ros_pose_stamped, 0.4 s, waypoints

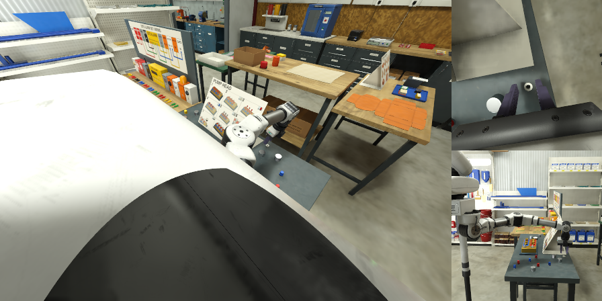R 824 374 43, 0 28 -96, 100 1 0, 34. Base. Head 48 46. Camera 224 60 611, 47 52 -72, 75 -67 0
pose: {position: {x: 0.8239, y: 0.3742, z: 0.0435}, orientation: {x: -0.698, y: -0.702, z: -0.101, w: 0.098}}
gripper: {position: 0.0340}
base: {forward: 0.0000, left: 0.0000, turn_left: 0.000}
head: {pan: 0.842, tilt: 0.797}

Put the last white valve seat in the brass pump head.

pose: {position: {x: 0.8249, y: 0.3663, z: 0.0229}, orientation: {x: -0.698, y: -0.703, z: -0.101, w: 0.098}}
base: {forward: -0.0001, left: 0.0002, turn_left: 0.000}
